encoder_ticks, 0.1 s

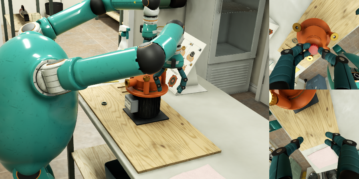R joints 112 72 -84 100 110 -91 72, 461 -234 225, 0 -1 -100, 93 -36 0, 59, tips 0 -39 145, 12 38 147, -12 37 147. L joints 122 29 -74 70 -69 100 -70, 459 -46 291, 0 0 -100, -76 -64 0, 17, tips 0 18 144, 12 -17 146, -12 -16 146. Torso joints 474. Base. Camera -228 -1359 813, 39 82 -42, 91 -42 4
3320,2871,1088,3189,3304,1013,2869,59,0,-39,145,12,38,147,-12,37,147,3435,2377,1204,2848,1264,3183,1253,17,0,18,144,12,-17,146,-12,-16,146,474,0,0,2048

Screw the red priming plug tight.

3319,2871,1088,3188,3303,1013,2867,60,0,-38,145,12,39,146,-12,38,147,3419,2369,1232,2843,1240,3199,1001,2,0,-11,128,12,7,135,-12,7,135,474,0,0,2048
